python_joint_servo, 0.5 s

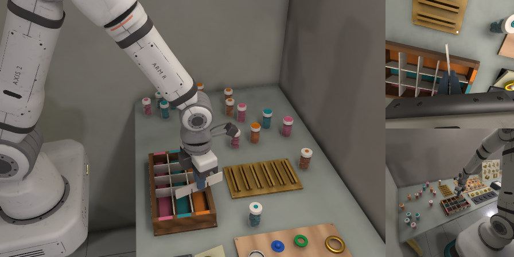R joints 7 23 128 0 29 -20, 464 -46 70, 1 0 -100, 23 -97 0, 2. Torso joints 464. Base. Camera 347 -622 704, 14 78 -61, 97 -22 -5
arm.servo_j([0.114, 0.406, 2.230, -0.003, 0.498, -0.345])
arm.gripper.move(0.002)
torso.move(0.464)
base.move(0.000, 0.000, 0.000)

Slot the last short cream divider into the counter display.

arm.servo_j([0.157, 0.331, 2.370, -0.001, 0.437, -0.082])
arm.gripper.move(0.000)
